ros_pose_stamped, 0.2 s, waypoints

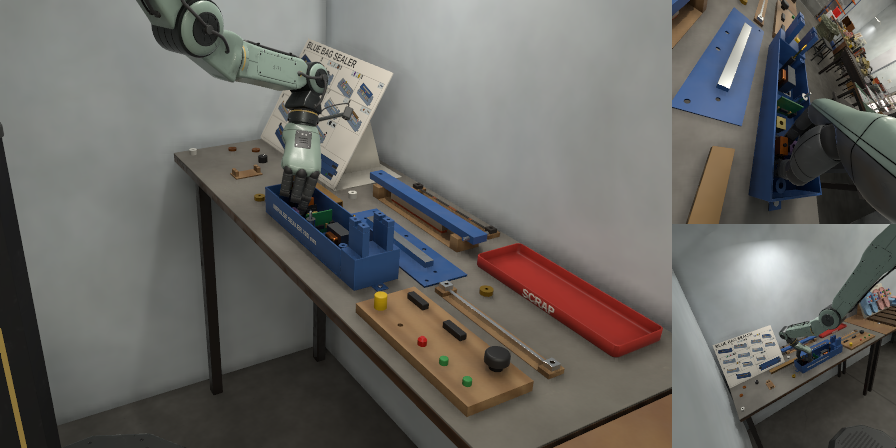R 525 59 34, -8 17 -98, -52 -85 -11, 9, tips 19 36 149, 21 77 151, 8 52 90, -13 48 80. Base. Camera -225 -1154 671, 51 74 -43, 83 -56 2
pose: {position: {x: 0.5251, y: 0.0587, z: 0.0337}, orientation: {x: -0.959, y: 0.266, z: 0.060, w: 0.073}}
gripper: {position: 0.0091}
thumb: {thumb_x: 0.0193, thumb_y: 0.0363, thumb_z: 0.1487}
index: {index_x: 0.0208, index_y: 0.0766, index_z: 0.1506}
middle: {middle_x: 0.0081, middle_y: 0.0525, middle_z: 0.0897}
ring: {ring_x: -0.0132, ring_y: 0.0485, ring_z: 0.0798}
base: {forward: 0.0000, left: 0.0000, turn_left: 0.000}

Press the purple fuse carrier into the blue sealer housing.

pose: {position: {x: 0.5251, y: 0.0587, z: 0.0298}, orientation: {x: -0.959, y: 0.266, z: 0.061, w: 0.073}}
thumb: {thumb_x: 0.0196, thumb_y: 0.0360, thumb_z: 0.1485}
index: {index_x: 0.0208, index_y: 0.0762, index_z: 0.1506}
middle: {middle_x: 0.0081, middle_y: 0.0524, middle_z: 0.0900}
ring: {ring_x: -0.0132, ring_y: 0.0485, ring_z: 0.0795}
